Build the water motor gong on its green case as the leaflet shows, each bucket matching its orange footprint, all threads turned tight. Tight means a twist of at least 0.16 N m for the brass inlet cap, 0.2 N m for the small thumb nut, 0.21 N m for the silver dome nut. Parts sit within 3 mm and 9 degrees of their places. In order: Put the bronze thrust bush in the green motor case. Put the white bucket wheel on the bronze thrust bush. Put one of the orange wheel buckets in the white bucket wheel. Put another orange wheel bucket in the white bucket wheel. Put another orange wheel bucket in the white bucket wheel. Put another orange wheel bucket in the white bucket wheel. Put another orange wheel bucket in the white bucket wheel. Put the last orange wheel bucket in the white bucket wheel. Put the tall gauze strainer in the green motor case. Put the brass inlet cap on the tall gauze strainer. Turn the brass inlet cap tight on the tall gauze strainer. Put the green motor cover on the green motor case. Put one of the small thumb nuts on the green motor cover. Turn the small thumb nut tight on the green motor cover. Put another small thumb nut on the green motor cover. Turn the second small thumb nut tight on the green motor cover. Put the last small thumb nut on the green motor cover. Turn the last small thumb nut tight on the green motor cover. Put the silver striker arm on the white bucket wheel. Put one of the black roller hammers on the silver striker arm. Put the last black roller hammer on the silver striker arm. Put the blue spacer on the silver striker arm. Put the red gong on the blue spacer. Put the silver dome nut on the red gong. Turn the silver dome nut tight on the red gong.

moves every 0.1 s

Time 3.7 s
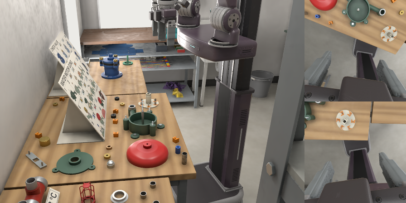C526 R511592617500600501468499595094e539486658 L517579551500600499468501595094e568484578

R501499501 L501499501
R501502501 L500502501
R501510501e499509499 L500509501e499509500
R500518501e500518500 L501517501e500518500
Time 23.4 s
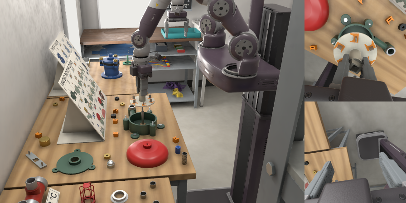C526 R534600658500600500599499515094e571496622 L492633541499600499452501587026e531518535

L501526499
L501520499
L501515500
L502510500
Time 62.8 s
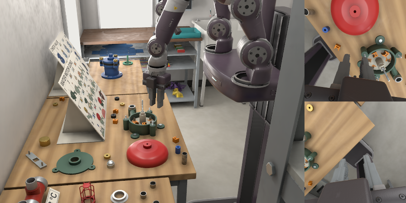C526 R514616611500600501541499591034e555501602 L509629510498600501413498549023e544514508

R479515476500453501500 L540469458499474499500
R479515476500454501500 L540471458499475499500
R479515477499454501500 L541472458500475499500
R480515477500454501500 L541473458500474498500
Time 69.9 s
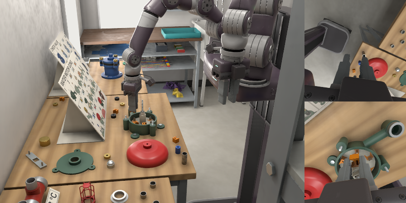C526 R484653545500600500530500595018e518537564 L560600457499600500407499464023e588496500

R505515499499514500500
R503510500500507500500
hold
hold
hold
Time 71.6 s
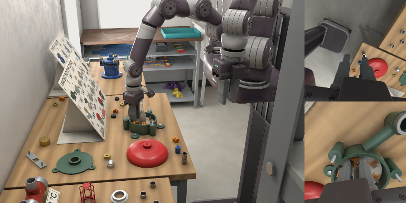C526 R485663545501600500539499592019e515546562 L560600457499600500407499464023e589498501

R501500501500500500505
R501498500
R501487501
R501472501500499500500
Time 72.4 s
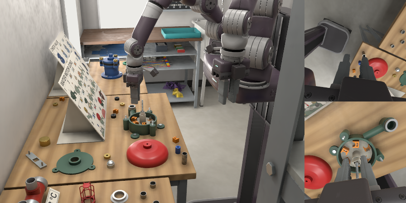C526 R487639543500600500511500599023e523530565 L560600457499600500407499464023e589498501

R515462490500457500500
R521473486501456500500
R526485483501455500500
R529497481500455500500
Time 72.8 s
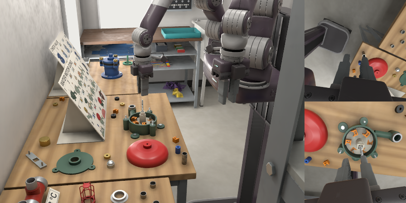C526 R496630537500600501448499586023e533521565 L560600457499600500407499464023e589498501

R529506481500455499500
R528512482500454499500
R526517483500455500500
R525520483499455500500
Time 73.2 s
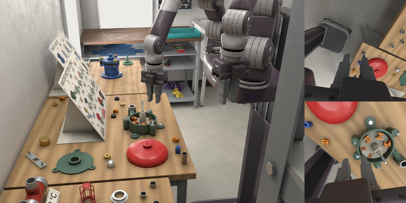C526 R507636529500600501406500534023e537522559 L560600457499600500407499464023e589498501

R524522484500455500500
R523523485500455500500
R524524485500455500500
R524526485499457500500
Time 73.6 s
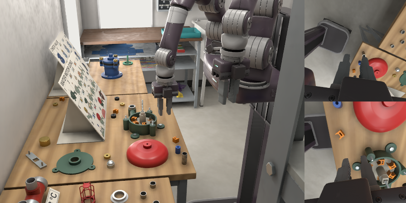C526 R517646522500600501405500468023e539528550 L560600457499600500407499464023e589498501

R524528485499464499500
R523530485500472500500
R519525488499484500500
R514518492499493500500
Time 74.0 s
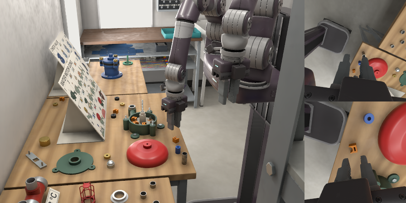C526 R526658516500600501422501437023e542537542 L560600457499600500407499464023e589498501

R508510496
hold
hold
hold
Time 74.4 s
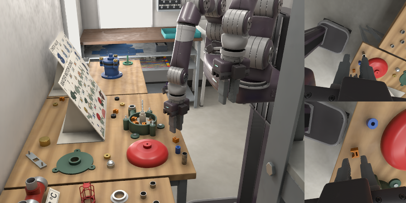C526 R527660515500600501423501436023e543539540 L560600457499600500407499464023e589498501

R500506502500500500511
R500512502
R500517502
R500519502
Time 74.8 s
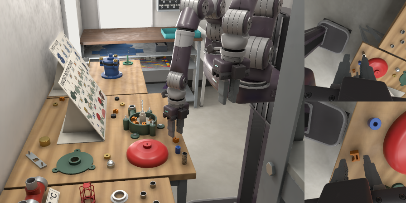C526 R527666516500600501423501436034e541543539 L560600457499600500407499464023e589498501

R500517502
R500512501
R500507501
hold
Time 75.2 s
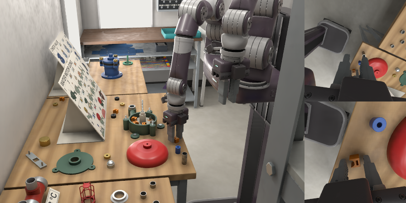C526 R527670516500600501423501436034e540548537 L560600457499600500407499464023e589498501

R501499501
hold
R501499501500500500466
hold
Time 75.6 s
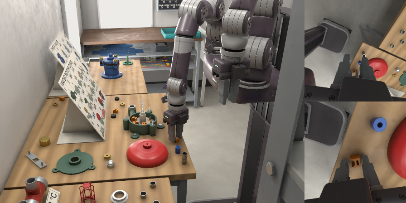C526 R527670516500600501423501436018e540548537 L560600457499600500407499464023e589498501

hold
hold
R500498502
R502489506500502500500
R504479511500506500500
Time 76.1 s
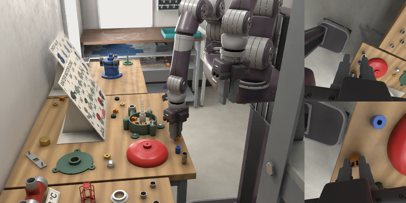C526 R527667517500600501421501438018e541546538 L560600457499600500407499464023e589498501

R508473520500517500500
R510473529500528499500
R509476532500536499500
R507481530500541499500
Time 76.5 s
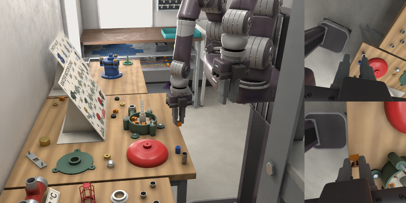C526 R531657528500600500403500477018e543534545 L560600457499600500407499464023e589498501

R506485527500543499500
R504486526501543500500
R502487526501543500500
R500487526500544499500
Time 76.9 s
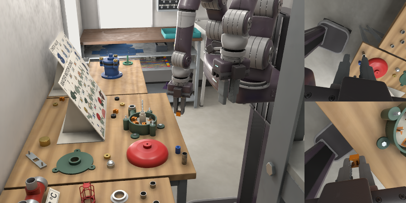C526 R532651539500600500409500540018e543527552 L560600457499600500407499464023e589498501

R497487526500544499500
R495488526500543500500
R491489525500543500500
R488490523501543500500
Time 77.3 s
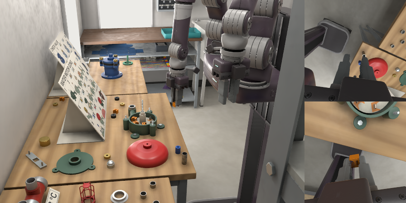C526 R529646549500600499452501588018e541521561 L560600457499600500407499464023e589498501

R483491520501543500500
R479492517500543500500
R476494513500543500500
R474497509500543500500
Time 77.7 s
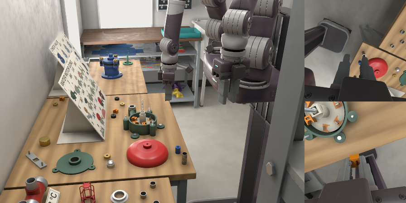C526 R520643556500600500515500599018e538519568 L560600457499600500407499464023e589498501

R473499505500543500500
R473501502500543500500
R473503500500543500500
R472504497500544500500
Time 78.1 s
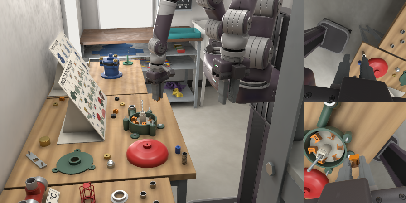C526 R508644556501600500571499570018e532522570 L560600457499600500407499464023e589498501

R471507495500542500500
R469511493500541501500
R470517491500534501500
R473521491500525501500
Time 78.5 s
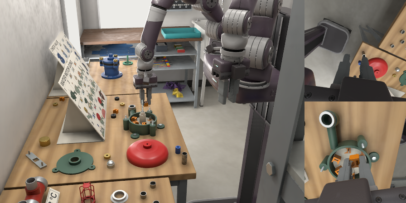C526 R495650552501600501597499523018e524530568 L560600457499600500407499464023e589498501

R482521493500515501500
R491519496499507501500
R498511499499503501500
R501503501
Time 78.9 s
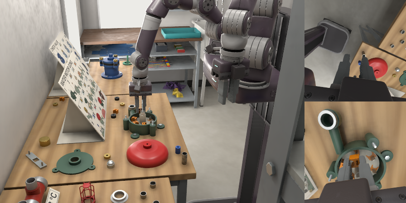C526 R491657551501600500599499512018e519537566 L560600457499600500407499464023e589498501

hold
hold
R501504500
R501509501500499499500
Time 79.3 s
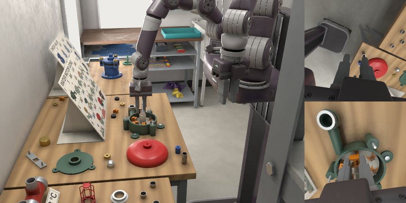C526 R491658551501600500599499512018e519538566 L560600457499600500407499464023e589498501

R501511501
R501511501
R501510501
R501509501
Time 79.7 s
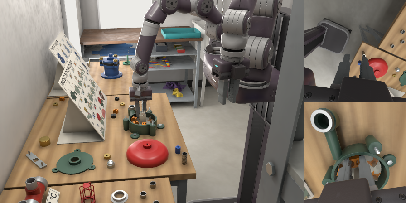C526 R491663551502600500599498513018e517542565 L560600457499600500407499464023e589498501

R501505501
hold
R501500501
hold
R501500501500500500510
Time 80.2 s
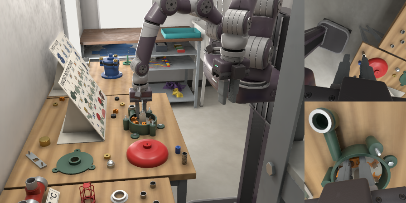C526 R491664551501600500599499513018e517543565 L560600457499600500407499464023e589498501

R501500501500500500505
hold
hold
R500497501
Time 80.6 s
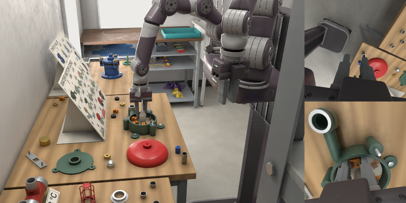C526 R491664551501600500599498513023e517543565 L560600457499600500407499464023e589498501

R501488500
R500478501500499501500
R495471506500493501500
R489471512500487500500
